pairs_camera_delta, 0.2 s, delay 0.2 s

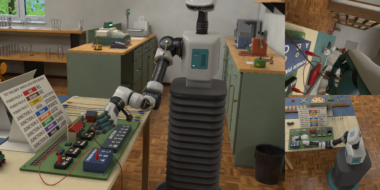R -194 145 1341, -82 53 -23, 41 25 -88, 0, tips 18 35 106, 20 55 108, 7 46 63, -10 43 56, -22 41 51. Base. Camera 1416, 2 -96 -26

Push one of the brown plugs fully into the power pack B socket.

position x=+11 y=+64 z=+6 rotation rx=-0.9 ry=-0.2 rz=+1.2 grip=+1 thumb thumb_x=+2 thumb_y=+14 thumb_z=-7 index index_x=+2 index_y=-15 index_z=-10 middle middle_x=+0 middle_y=+0 middle_z=+0 ring ring_x=+0 ring_y=+0 ring_z=+0 little little_x=+0 little_y=+0 little_z=+1 | base forward=+0 left=+0 turn_left=+0.0
